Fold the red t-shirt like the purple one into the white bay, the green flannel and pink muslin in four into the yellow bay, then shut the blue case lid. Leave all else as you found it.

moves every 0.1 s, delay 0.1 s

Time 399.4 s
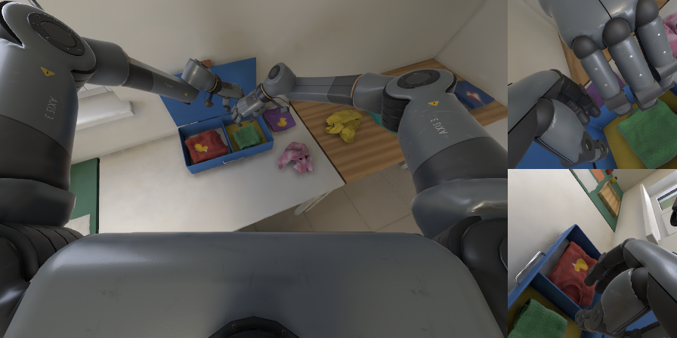C563 R492632375485596523406493467034t517522624i526572625m506572624r485572621e576555316 L481632393500599515406505465033t517478624i526428625m506428625r485428621e426535316 E500563

R536501485496512502500 L508500487499499499500
R536502485496512502500 L507502486498499500500
R535503487496513501500 L507502487498499499500
R535503488495513501500 L507503487
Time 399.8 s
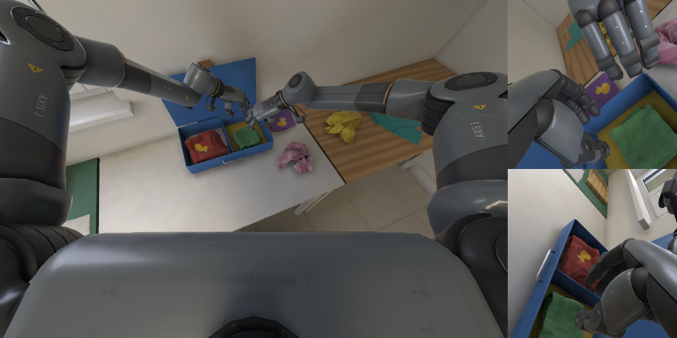C563 R507632369487597521402490485035t517521624i526573625m506572624r485572621e592552309 L484632388500599512407505464034t517478624i526428625m506428625r485427621e423533315 E500563

R534504488495513502500 L508504486499499499500
R534504488496513502500 L508504486498499500500
R534504488496513501500 L509503486
R534504490496513501500 L509503486499499499500
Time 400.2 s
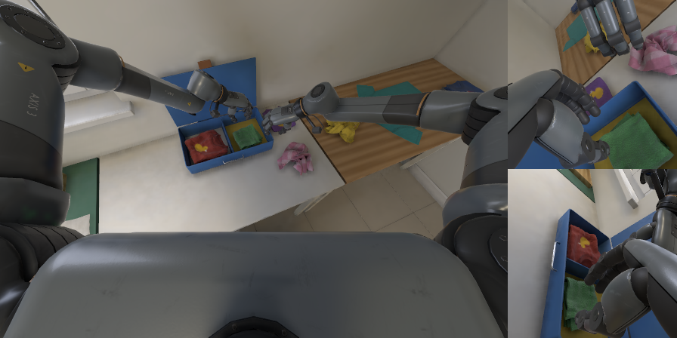C563 R523634363489598517401487506035t517521624i526573625m506572624r485572621e605550300 L487634382501599510407505462034t517478624i526428625m506428625r485427621e422533314 E500563

R533505490496514501500 L509505485499498498500
R532506491497515501500 L509506485498498499500
R532506491498515501500 L509506485499497499500
R533508491498515500500 L511507485499496499500
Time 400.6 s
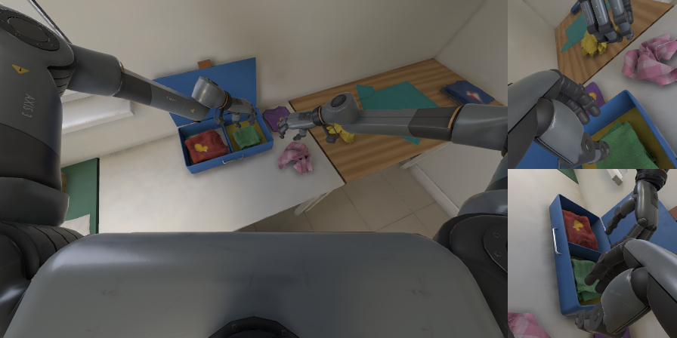C563 R538636359490599513405487528035t517521624i526573625m506572624r485572621e614548290 L492636375502600508408505460034t517478624i526428625m506428625r485427621e420534314 E500563

R533510492497516500500 L511509485499497499500
R531511492497516501500 L512511485499497498500
R531512493498515501500 L512512485499496498500
R531513493498515500500 L513513485499496499500
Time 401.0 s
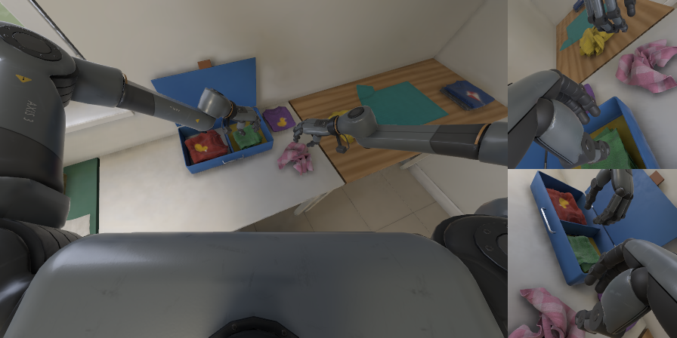C563 R552640355492599512415487551035t517521624i526573625m506572624r485572621e620547280 L496640369504600507411507455034t517478624i526428625m506428625r485427621e417539313 E500563

R531514493497516500500 L514514484499497499500
R531514494497516500500 L514515484499497498500
R531516494498516500500 L515516484499497498500
R530516495498516500500 L515516484499496499500
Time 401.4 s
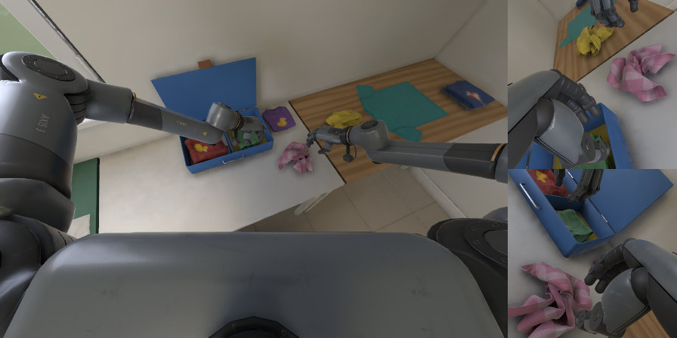C563 R566646352494599509429490570035t517521624i526573625m506572624r485572621e623549272 L502646362506600505414508450034t517478624i526428625m506428625r485427621e415548312 E500563

R524514496498513500500 L512513487500497499500
R518510498499509500500 L509510490500498499500
R510506498500505500500 L505506495
R503502499500502500500 L502502498
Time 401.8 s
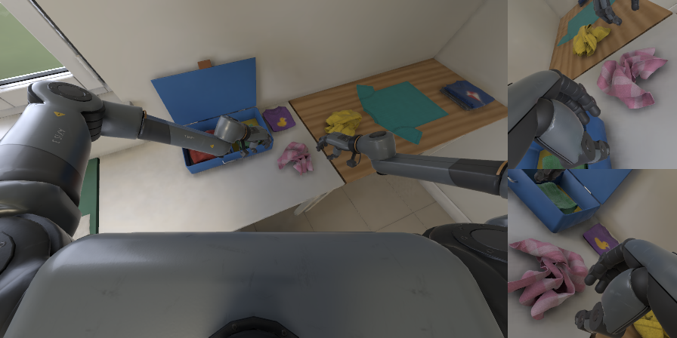C563 R577652351495600507444491583035t517521624i526573625m506572624r485572621e625552267 L508652356507600505416508446034t517478624i526428625m506428625r485427621e415558311 E500563

hold
hold
R497500499500496500500t500502500i500498500m500499500r500498500
R494500498500492500500t500505500i500495500m500495500r500495500
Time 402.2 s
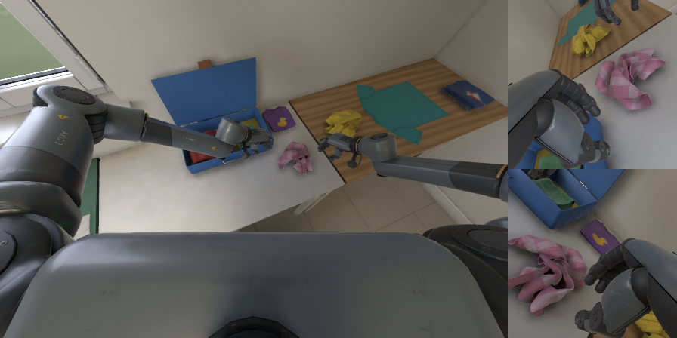C563 R578653351495600507446491584035t517521624i526573625m506572624r485572621e625553266 L509653355507600505416509446034t517478624i526428625m506428625r485427621e415559311 E500563

R491501496499488499500
R488503495499485499500i500499500m500499500
R487504496499484499500t501511497i500494498m500498499
R487506495499484499500t500502500i500498500m500499500
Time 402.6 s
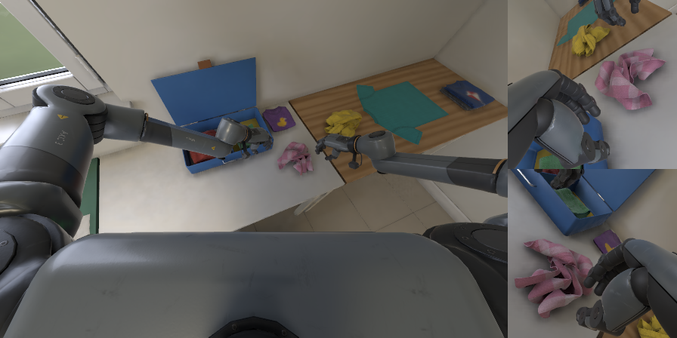C563 R574653349495600506432492573026t517526624i525568625m506568624r486568621e624552269 L509653355507600505416509446034t517478624i526428625m506428625r485427621e415559311 E500563

R487506495499484499500t501507498i500495499m500497499
R487507494499483499500t501510497i500494499m500496499
R487507495499484499500t500496501i500502501m500500501
R487508495499484499500m500501501
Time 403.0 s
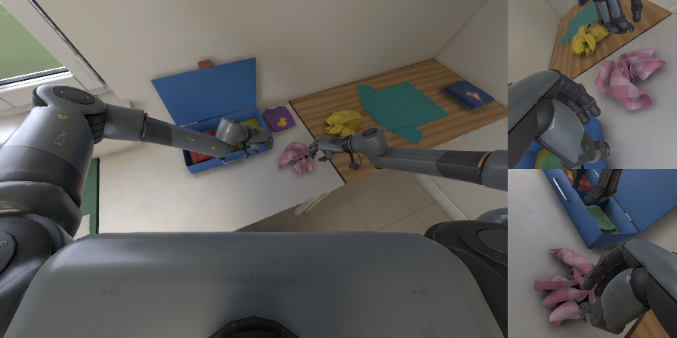C563 R568656347496600504416495554014t518534622i525563624m506566624r486568621e622554274 L509653356507600505416509446034t517478624i526428625m506428625r485427621e415559311 E500563

R486508495499483498500
R486509495499484498500
R486511495499484499500
R486513494499484499500
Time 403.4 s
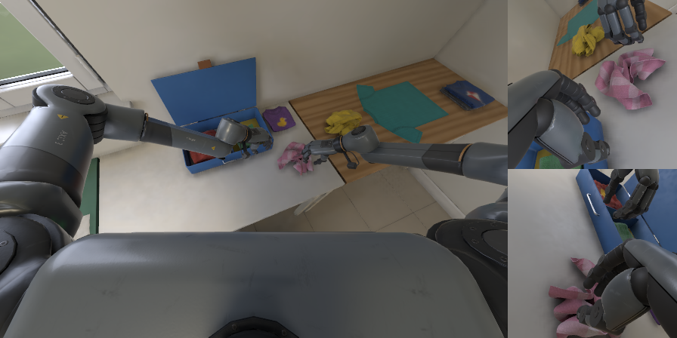C563 R562660344498600501405497531023t517527624i525567625m506567625r486568621e619557280 L509653355507600505416509446034t517478624i526428625m506428625r485427621e415559311 E500563

R486514495500484498500
R486515495500484499500
R488513496500487499500
R492509497500491499500
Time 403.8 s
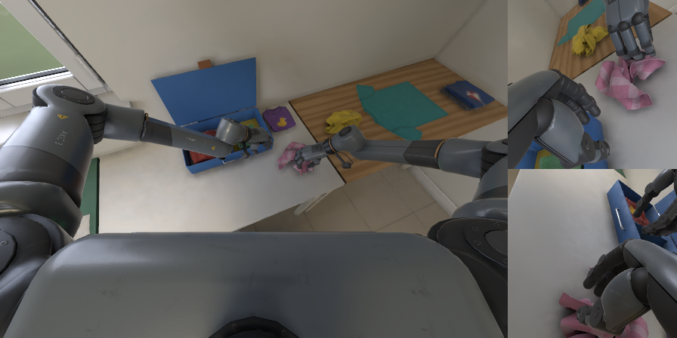C563 R556667342499600500400499507024t517527624i525567625m506567625r486568621e614562286 L509653355507600505416509446034t517478624i526428625m506428625r485427621e415559311 E500563

R496505498
R499502499499499500500
hold
R500499500500500500500
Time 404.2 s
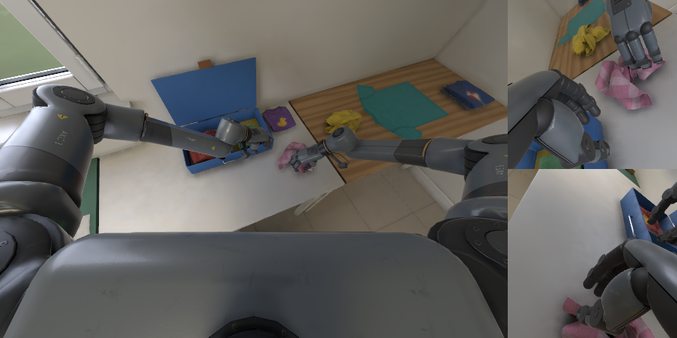C563 R554669341500600500400500499024t517527624i525567625m506567625r486568621e611564289 L509653355507600505416509446034t517478624i526428625m506428625r485427621e415559311 E500563

R500500500
R500502500
R501505499
R501509499
R501511499
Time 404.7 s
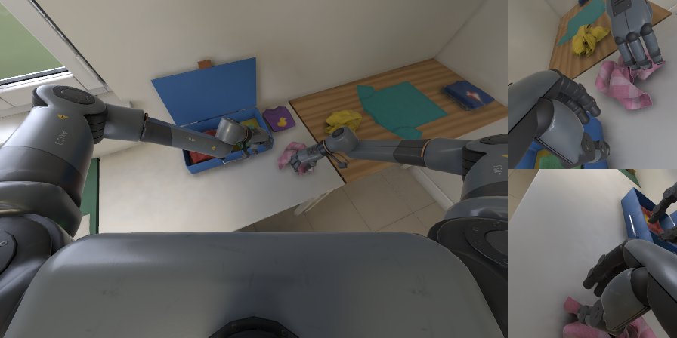C563 R554670341500600500400500499024t517527624i525567625m506567625r486568621e611565289 L509653355507600505416509446034t517478624i526428625m506428625r485427621e415559311 E500563

R501512499
R501511499
R501509500
R501506500
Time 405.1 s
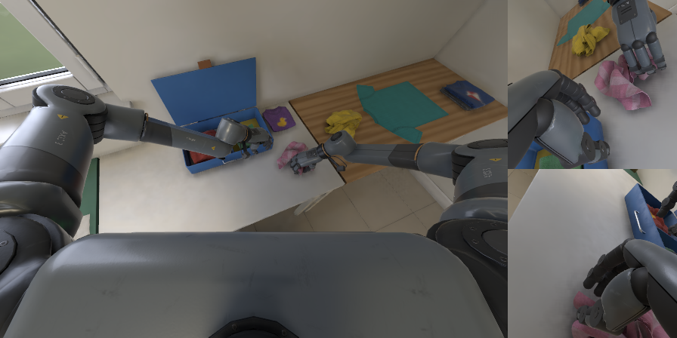C563 R555675340500600500400500499024t517527624i525567625m506567625r486568621e609568289 L509653355507600505416509446034t517478624i526428625m506428625r485427621e415559311 E500563

R501503500
R500501500
hold
hold
